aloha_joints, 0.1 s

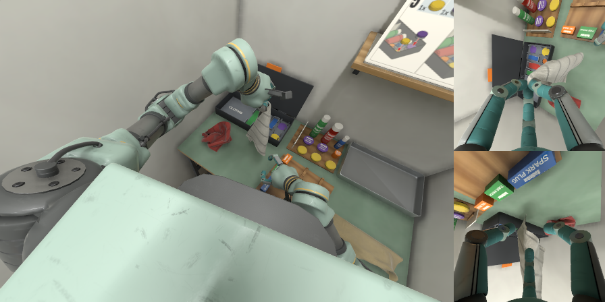R joints 6 23 -42 133 37 -92 -14, 395 -44 940, 58 40 -71, -20 91 35, 55, tips 0 -35 147, 31 18 146, -30 18 146. L joints 56 22 -44 129 95 -139 146, 509 60 1155, 58 -28 -77, -78 -45 -43, 0, tips 0 5 147, 6 -7 148, -3 -4 147. Torso joints 508. Base. Head 22 60. Camera 87 25 1526, 46 19 -87, 38 -93 0
[0.971, 0.384, -0.772, 2.252, 1.663, -2.420, 2.541, 0.00, 0.000, 0.005, 0.147, 0.006, -0.007, 0.148, -0.003, -0.004, 0.147, 0.110, 0.402, -0.728, 2.328, 0.651, -1.613, -0.247, 0.38, 0.000, -0.035, 0.147, 0.031, 0.018, 0.146, -0.030, 0.018, 0.146, 0.508, 0.000, 0.000, 0.000, 0.384, 1.047]

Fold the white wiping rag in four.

[0.971, 0.384, -0.772, 2.253, 1.663, -2.420, 2.542, 0.21, 0.000, -0.019, 0.132, -0.021, 0.012, 0.124, 0.022, 0.013, 0.124, 0.110, 0.401, -0.728, 2.328, 0.651, -1.614, -0.247, 0.38, 0.000, -0.035, 0.147, 0.031, 0.018, 0.146, -0.030, 0.017, 0.146, 0.508, 0.000, 0.000, 0.000, 0.384, 1.047]
